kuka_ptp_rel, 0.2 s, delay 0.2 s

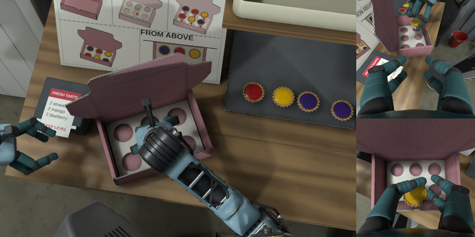R joints 12 11 -41 131 3 -109 122, 402 -53 113, 45 10 -89, 22 -98 0, 10, tips 19 12 119, 19 38 131, -19 32 131, -19 -35 131. L joints 7 82 -22 124 -60 54 -157, 374 179 159, 6 -76 -64, -100 -8 0, 36, tips 19 26 131, 19 -26 131, -19 -26 131, -19 26 131. Torso joints 726. Base. Camera 33 -100 1255, 33 -1 -94, -8 -100 -2

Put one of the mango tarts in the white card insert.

R: PTP_REL {A1 -2.63, A2 2.00, A3 -0.44, A4 -0.95, A5 -0.51, A6 4.24, A7 0.06}
R: GRIP(10.2)
L: PTP_REL {A1 0.02, A2 -0.01, A3 -0.01, A4 0.03, A5 -0.05, A6 0.00, A7 0.06}
L: GRIP(35.9)
